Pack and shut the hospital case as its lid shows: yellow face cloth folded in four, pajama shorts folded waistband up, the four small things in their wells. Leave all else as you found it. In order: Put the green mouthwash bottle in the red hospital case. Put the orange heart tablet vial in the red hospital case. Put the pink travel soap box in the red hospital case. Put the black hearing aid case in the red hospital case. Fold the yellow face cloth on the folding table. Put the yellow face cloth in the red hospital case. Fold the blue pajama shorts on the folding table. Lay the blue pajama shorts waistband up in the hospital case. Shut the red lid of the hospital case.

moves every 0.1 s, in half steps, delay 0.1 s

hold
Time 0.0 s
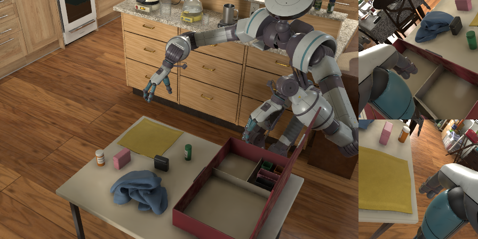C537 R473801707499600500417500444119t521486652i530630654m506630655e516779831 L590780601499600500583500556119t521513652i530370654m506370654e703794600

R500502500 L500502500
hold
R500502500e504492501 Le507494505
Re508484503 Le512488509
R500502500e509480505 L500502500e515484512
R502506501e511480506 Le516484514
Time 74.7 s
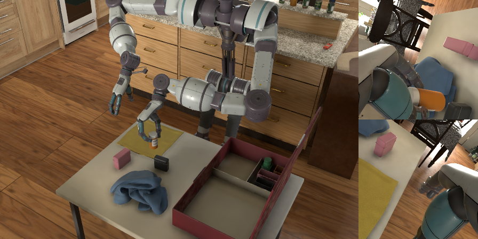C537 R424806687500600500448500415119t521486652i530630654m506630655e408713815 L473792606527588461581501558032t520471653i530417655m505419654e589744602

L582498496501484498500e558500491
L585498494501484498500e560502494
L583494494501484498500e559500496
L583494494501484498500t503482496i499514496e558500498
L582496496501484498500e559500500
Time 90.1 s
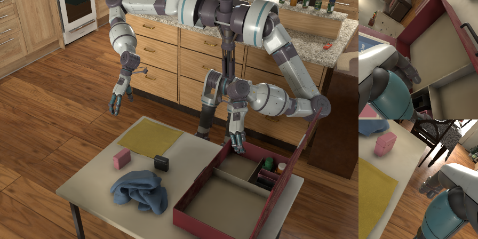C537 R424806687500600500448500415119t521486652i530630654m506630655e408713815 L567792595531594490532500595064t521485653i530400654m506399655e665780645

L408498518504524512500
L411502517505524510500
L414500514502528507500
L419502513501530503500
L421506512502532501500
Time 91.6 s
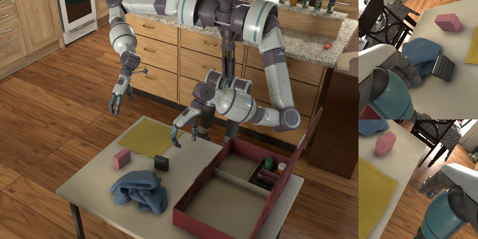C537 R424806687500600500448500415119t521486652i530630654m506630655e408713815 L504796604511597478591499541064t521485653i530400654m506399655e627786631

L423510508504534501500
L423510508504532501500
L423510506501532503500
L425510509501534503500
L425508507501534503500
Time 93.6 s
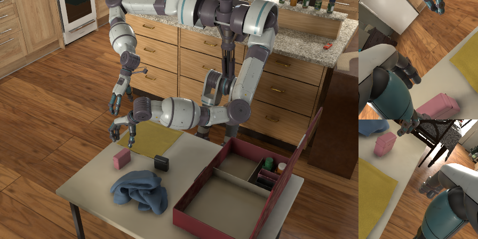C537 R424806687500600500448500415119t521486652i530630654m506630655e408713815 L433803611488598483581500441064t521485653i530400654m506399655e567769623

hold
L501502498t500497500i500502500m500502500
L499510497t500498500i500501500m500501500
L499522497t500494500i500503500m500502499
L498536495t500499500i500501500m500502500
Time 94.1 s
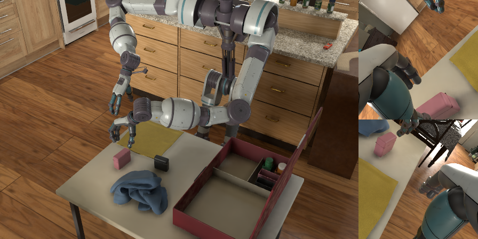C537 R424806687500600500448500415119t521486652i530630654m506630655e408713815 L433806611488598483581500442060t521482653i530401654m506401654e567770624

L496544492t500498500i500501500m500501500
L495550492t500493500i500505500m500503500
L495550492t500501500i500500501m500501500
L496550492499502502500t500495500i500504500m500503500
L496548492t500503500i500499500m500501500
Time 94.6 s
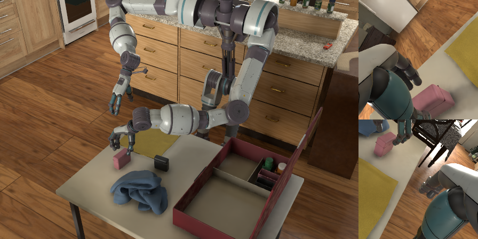C537 R424806687500600500448500415119t521486652i530630654m506630655e408713815 L432818609488598483581500441054t521478653i530404655m506404654e566773627

L496542494
L498530495500500500500m500499500
L499514497
hold
L500500500
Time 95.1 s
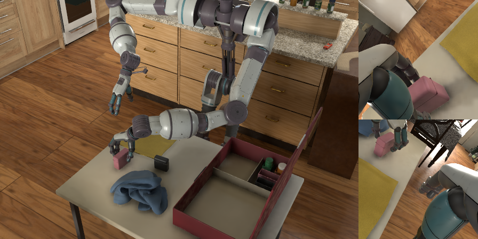C537 R424806687500600500448500415119t521486652i530630654m506630655e408713815 L431824608487598483581500441056t521480653i530404655m506404654e565774628

hold
Lt500498500i500502500m500502500
Lt500495500i500505500m500505500
Lt500495500i500505500
Lt500496500i500505500m500505500
Lt500496500i500505500m500505500
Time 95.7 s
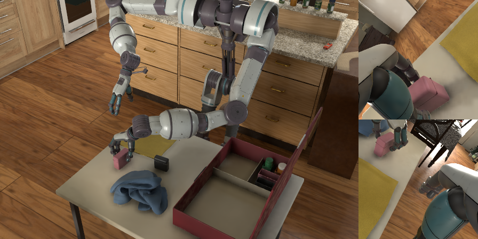C537 R424806687500600500448500415119t521486652i530630654m506630655e408713815 L431824608487598483581500441046t522475653i530409655m506409654e565774628

Li500505500m500505500
Lt500496500i500505500m500505500
Lt500496500i500505500m500505500
Lt500496500i500505500m500505500
Lt500496500i500505500m500505500
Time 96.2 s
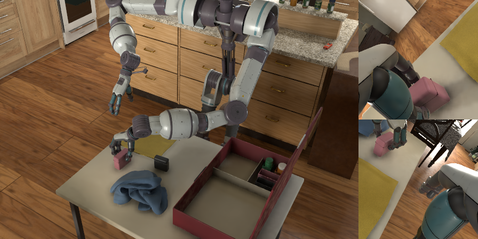C537 R424806687500600500448500415119t521486652i530630654m506630655e408713815 L431824608487598483581500441034t522471653i529417655m506417655e565774628

Lt500497499i500502499m500500499
Lt500491498i500504498m500501499
Lt501486497i500507498m500503499
Li500508498m500504499
Lt501487497i500509498m500505498
Lt501487497i500510498
hold
Lm500505499
hold
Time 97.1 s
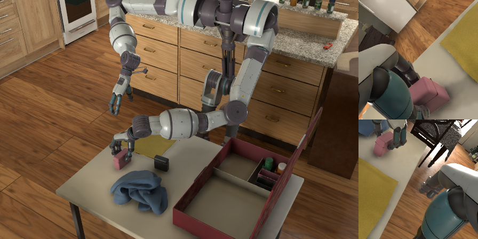C537 R424806687500600500448500415119t521486652i530630654m506630655e408713815 L431824608487598483581500441031t522469653i530418655m506417654e565774628

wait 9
L500496500
L500492500
L500488500
L500484500
L500484500
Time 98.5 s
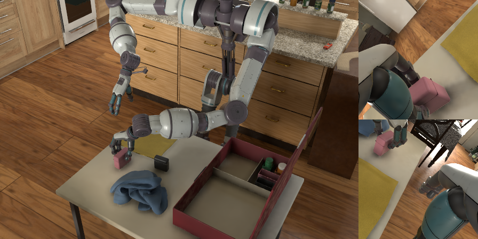C537 R424806687500600500448500415119t521486652i530630654m506630655e408713815 L431822608487598483581500441031t522469653i530418655m506417655e565774628

L500482500
L500486500
L500488500
hold
hold
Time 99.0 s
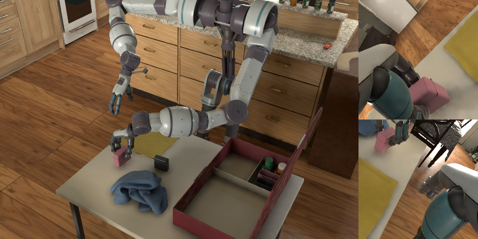C537 R424806687500600500448500415119t521486652i530630654m506630655e408713815 L431819608487598483581500441031t522469653i530418655m506417655e565773627

hold
L506484500
L513464500
L523440500
L531428503
L540426500
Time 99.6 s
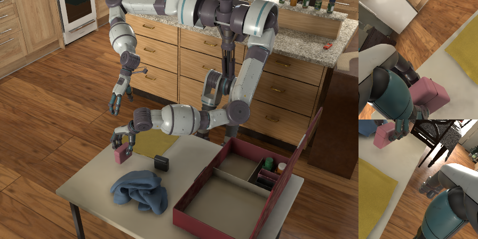C537 R424806687500600500448500415119t521486652i530630654m506630655e408713815 L434811608487598483581500441031t522469653i530418655m506417655e569771624

L549432499500498500500
L556448497501490498500
L561464496503480499500
L568478495502472501500
L575486493500470500500
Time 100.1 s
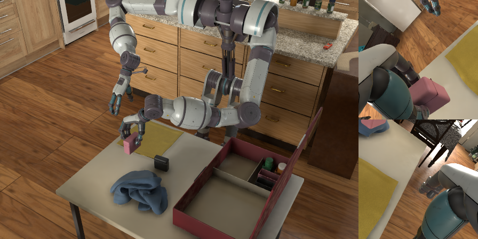C537 R424806687500600500448500415119t521486652i530630654m506630655e408713815 L448797607489598482586501449031t522469653i530418655m506417655e584772620

L579490494501470498500
L581494493501470498500
L581498493500470500500
L581498493500470500500
L581494493501470498500
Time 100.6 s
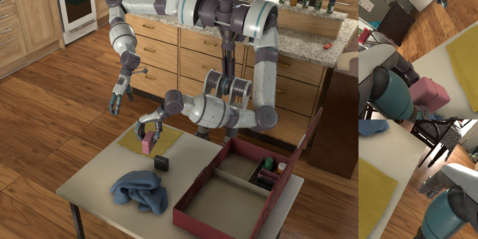C537 R424806687500600500448500415119t521486652i530630654m506630655e408713815 L469796606494598480597501474031t522469653i530418655m506417655e605777621

L581494493501470498500
L579496492500470500500
L581496493500470500500
L581496493501470498500
L582496491499468497500
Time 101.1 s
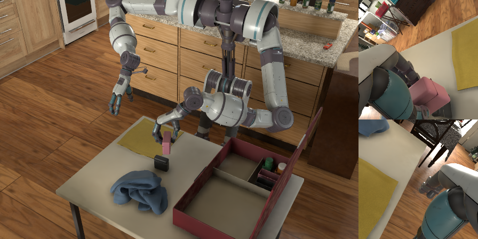C537 R424806687500600500448500415119t521486652i530630654m506630655e408713815 L490794604499598479600501501031t522469653i530418655m506417655e624780625

L580496490499468497500
L579496492501470498500
L579496492501470498500
L581496493501470498500
L582494491498470499500
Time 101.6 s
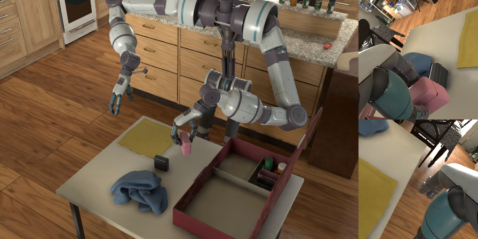C537 R424806687500600500448500415119t521486652i530630654m506630655e408713815 L511793602505598480596500528031t522469653i530418655m506417655e641780630

L582496491498470499500
L580496490501470498500
L579496488501470498500
L579498486499474497500e566476517
L580500484501478498500
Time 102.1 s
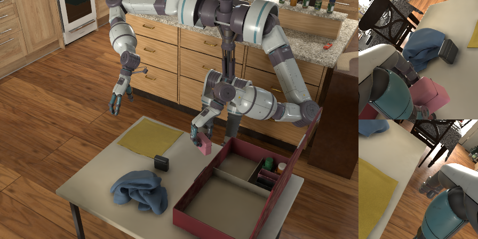C537 R424806687500600500448500415119t521486652i530630654m506630655e408713815 L532792599510598482585501552031t522469653i530418655m506417655e658777636

L582498479501482498500
L583500477501484498500
L583500475498484499500
L583502475500484500500
L583502477501484498500
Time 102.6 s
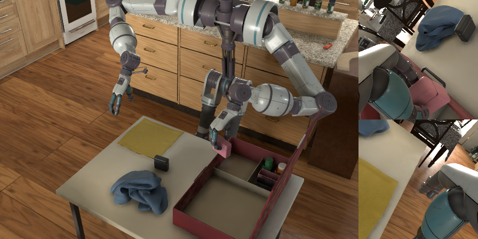C537 R424806687500600500448500415119t521486652i530630654m506630655e408713815 L553792594513598484576500565031t522469653i530418655m506417655e678766642

L581500476501484498500
L582500474498484499500
L582500474498484499500
L582502474501484498500
L582502474501484498500
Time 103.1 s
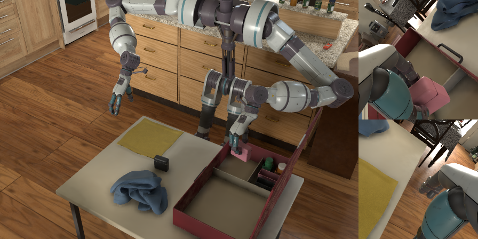C537 R424806687500600500448500415119t521486652i530630654m506630655e408713815 L575793587515598486566500575031t522469653i530418655m506417655e695751648

L583502475500482500500
L582504474498484499500
L579510475499486497500
L575520476501488498500
L565538479500492500500
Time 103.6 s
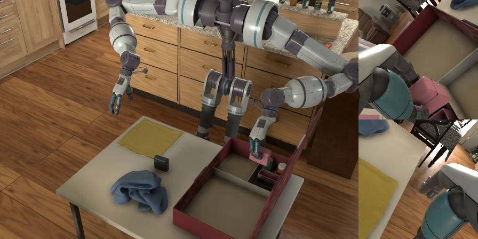C537 R424806687500600500448500415119t521486652i530630654m506630655e408713815 L596795581518598489555500584031t522469653i530418655m506417655e707735656

L554556481
L534558487
L517546493
L505526498
L500510500
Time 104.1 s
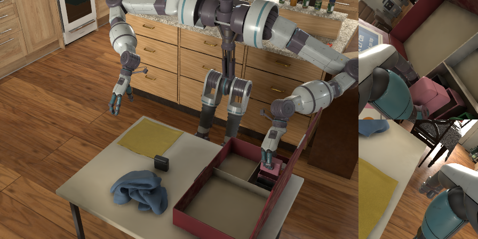C537 R424806687500600500448500415119t521486652i530630654m506630655e408713815 L605807577518598489553500585031t522469653i530418655m506417655e709740663

hold
hold
L500502500
L500504500
L502506501
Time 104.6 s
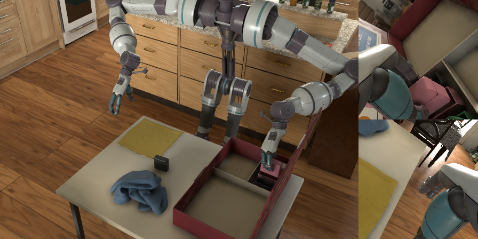C537 R424806687500600500448500415119t521486652i530630654m506630655e408713815 L605808577518598489553500585031t522469653i530418655m506417655e709740663

L501508503
L501510503
L500510500
L500506500m501506498
L500504500
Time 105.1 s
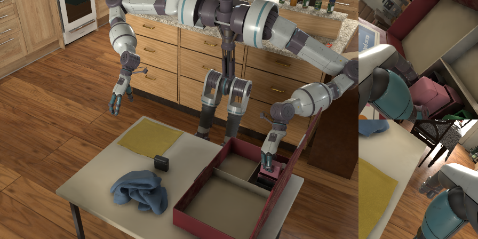C537 R424806687500600500448500415119t521486652i530630654m506630655e408713815 L606810578518598489553500585031t522469653i530418655m506417655e709741664

hold
hold
hold
L500502500
L500506500
L500510500
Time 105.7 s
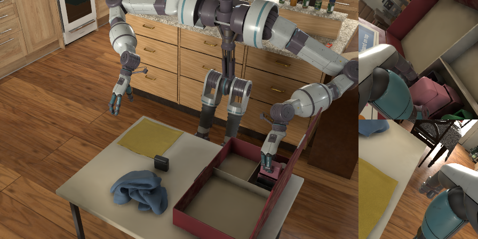C537 R424806687500600500448500415119t521486652i530630654m506630655e408713815 L606811578518598489553500585031t522469653i530418655m507417654e709742664

L500510500
L500500500
hold
hold
hold
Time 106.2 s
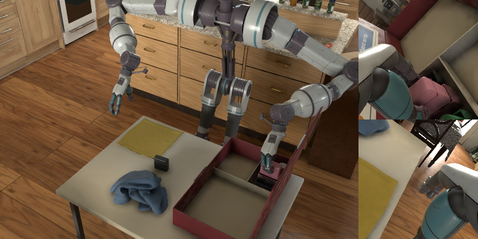C537 R424806687500600500448500415119t521486652i530630654m506630655e408713815 L606811578518598489553500585031t522470653i530418655m507418654e708742664

hold
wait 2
L501498498
L501496496
L501500496
L501504498
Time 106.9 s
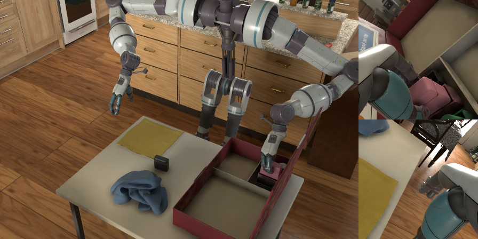C537 R424806687500600500448500415119t521486652i530630654m506630655e408713815 L606811577518598489553500585031t522470653i530418655m507418654e709742664

L500508500
L500508500
L500508500
L500508500
L500510500
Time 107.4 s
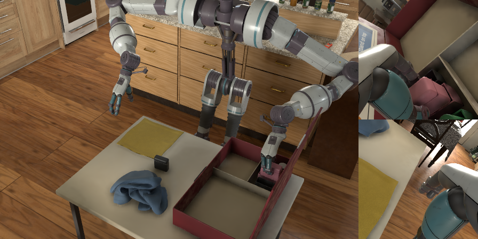C537 R424806687500600500448500415119t521486652i530630654m506630655e408713815 L606813577518598489553500585031t522470653i530418655m507418654e708743664

L500510500
L500508500
L500508500
L499508502
L500508500
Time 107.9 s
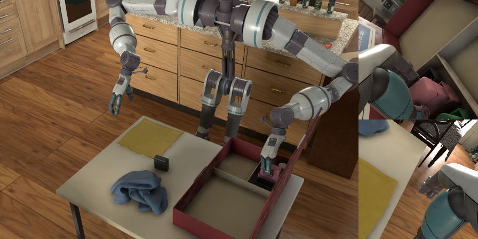C537 R424806687500600500448500415119t521486652i530630654m506630655e408713815 L606816577518598489553500585031t522470653i530418655m507418654e708745665

L500508500t502486498
L500508500
L500508500
L500508500
L502510501
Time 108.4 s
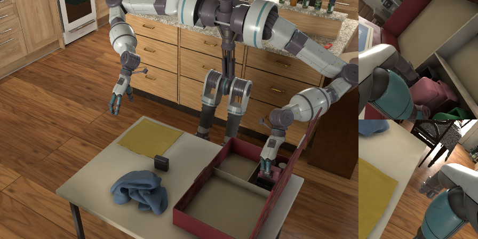C537 R424806687500600500448500415119t521486652i530630654m506630655e408713815 L606818577518598489553500585031t523470654i530418655m507418654e707746665

L502508501
L500506500
hold
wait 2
Lt501492498i500505499m500503499
Lt500499500i500501500m500501500
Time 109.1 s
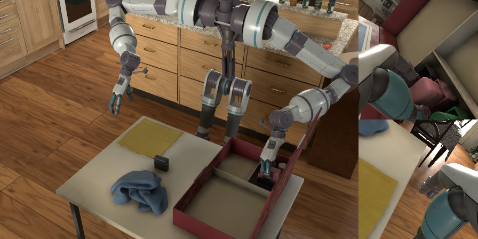C537 R424806687500600500448500415119t521486652i530630654m506630655e408713815 L606819577518598489553500585031t523470654i530418655m507418654e707747666

Lt500501500i500499500m500499500
hold
Lt500501500i500499500m500499500
Li500499500m500499500
Lt500504500i500495500m500495500
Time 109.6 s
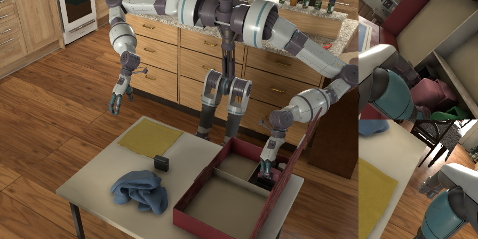C537 R424806687500600500448500415119t521486652i530630654m506630655e408713815 L606819577518598489553500585035t523472654i530416655m507416655e707747666

Lt499503500
Lt499501500
Lt499499500m499499500
hold
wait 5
L500490500
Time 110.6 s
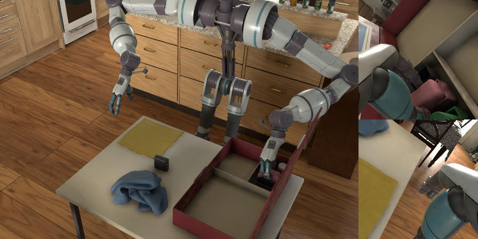C537 R424806687500600500448500415119t521486652i530630654m506630655e408713815 L606819577518598489553500585041t522474654i530412655m506412655e707747666

L500478500
L497464501
L497456501
L493452502
L489452502
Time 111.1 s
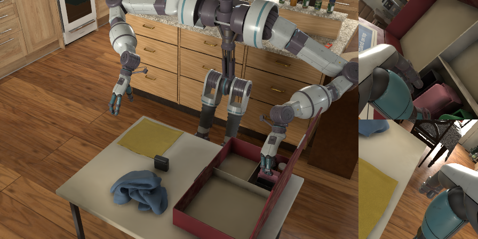C537 R424806687500600500448500415119t521486652i530630654m506630655e408713815 L605810577518598489553500585041t522474654i530412655m506412655e708742664

L487452502e499474478
L487454502
L489462500
L493472502
L496484501
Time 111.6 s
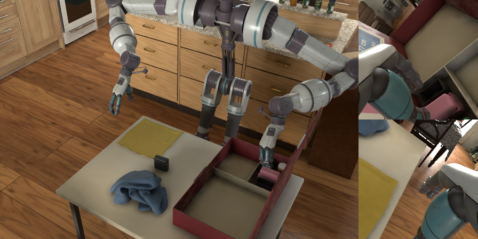C537 R424806687500600500448500415119t521486652i530630654m506630655e408713815 L602800578518598489553500585041t522474654i530412655m506412655e709737660

hold
hold
hold
L482498504i500499500m500499500
L462496510500498500500t500503500i500496500m500496500
L445494512i500495500m500495500e466542471
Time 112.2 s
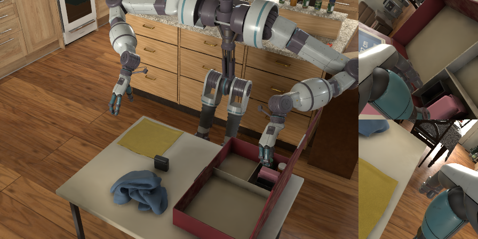C537 R424806687500600500448500415119t521486652i530630654m506630655e408713815 L600799578518598489553500585042t522474654i530411655m506411655e707738658

L435496515e455570477
L426496518
L416492521500498500500
L411492523
L406492524500498500500
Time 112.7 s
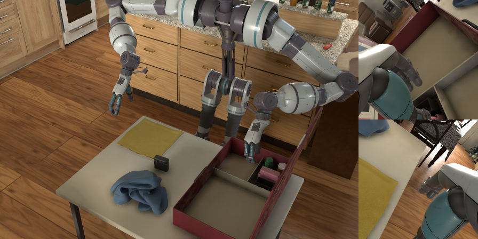C537 R424806687500600500448500415119t521486652i530630654m506630655e408713815 L582798583518598489551500586049t521476654i530406655m506407655e691758650

L405492521500498500500
L405494521
L407494522500498500500
L407496522
L405496521499498502500
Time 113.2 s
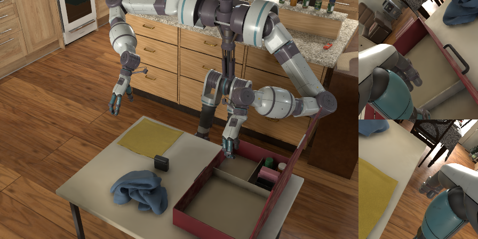C537 R424806687500600500448500415119t521486652i530630654m506630655e408713815 L558796588518598490550500587049t521476654i530406655m506407655e666777642

L406500519
L406504519500498500500
L406508519e399532481
L405510517500498500500e402526484
L405512515e404524489
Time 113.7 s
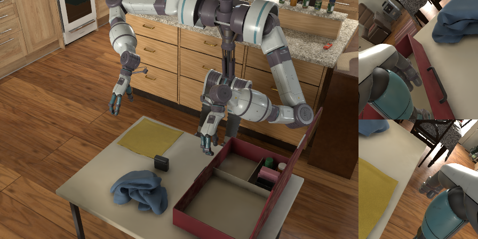C537 R424806687500600500448500415119t521486652i530630654m506630655e408713815 L533797593519598490548500588049t521476654i530406655m506407655e639787637

L406514513499498502500e404522495
L406518513e407520498
L406516513500498500500e409514499
L406518513e411512500
L406516513499498502500e412510502
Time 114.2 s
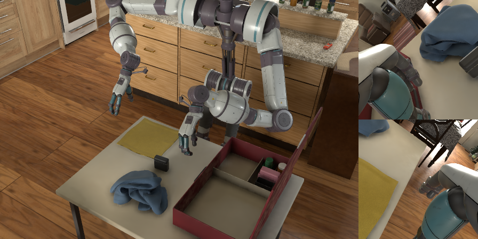C537 R424806687500600500448500415119t521486652i530630654m506630655e408713815 L509800597519598491547499589049t521476654i530406655m506407655e615791636

L407518516e413508505
L405516515e414502507
L406516513499498502500e414500509
L413514511e420498510
L431514509e439498510
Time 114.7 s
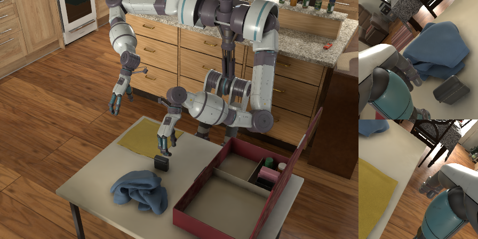C537 R424806687500600500448500415119t521486652i530630654m506630655e408713815 L485804600519598491545499589049t521476654i530406655m506407655e593792638

L453508506e459496507
L480502503
L497502501
hold
L500500500500500500500
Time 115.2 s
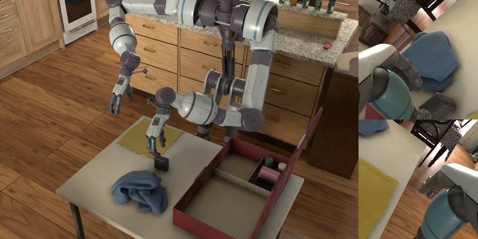C537 R424806687500600500448500415119t521486652i530630654m506630655e408713815 L477806601518598491545500589049t521476654i530406655m506407655e587791639

L500504500
L500516500500498500500
L503530499
L505544498500498500500
L506552496500498500500
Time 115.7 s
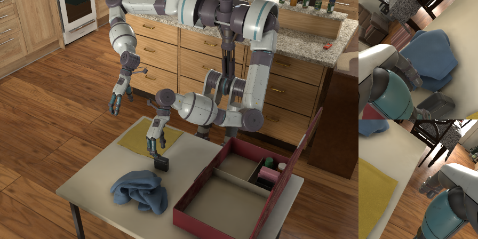C537 R424806687500600500448500415119t521486652i530630654m506630655e408713815 L477810601518598491544500590049t521476654i530406655m506407655e589793640

L506558496500496500500
L505554498
L504542499498498499500e511506506
L503528499
hold
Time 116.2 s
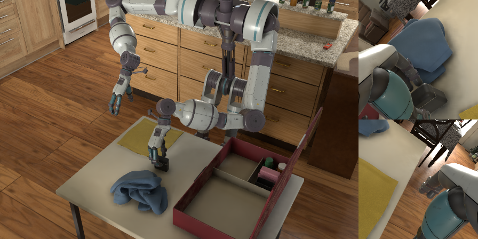C537 R424806687500600500448500415119t521486652i530630654m506630655e408713815 L478823600519598491542500591049t521476654i530406655m506407655e591795643

hold
L500500500
hold
Lt500494500i500504500m500503500
Lt500492500i500506500m500505500
Li500506500m500505500
